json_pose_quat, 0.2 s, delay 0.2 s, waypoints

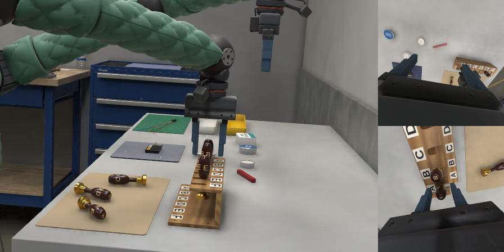R 796 -201 97, 0 0 -100, -100 -4 0, 46. L 908 -45 282, 0 0 -100, 0 -100 0, 110. Camera 893 -1418 362, -11 98 -17, 99 13 6
{"right": {"position": [0.796, -0.201, 0.097], "rotation": [0.001, -0.722, 0.692, -0.001], "gripper": 0.046}, "left": {"position": [0.908, -0.045, 0.282], "rotation": [0.001, -1.000, 0.000, 0.001], "gripper": 0.110}}

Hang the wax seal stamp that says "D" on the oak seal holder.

{"right": {"position": [0.780, -0.212, 0.150], "rotation": [0.016, -0.760, 0.650, 0.020]}, "left": {"position": [0.909, -0.045, 0.282], "rotation": [0.001, -1.000, 0.000, 0.000]}}
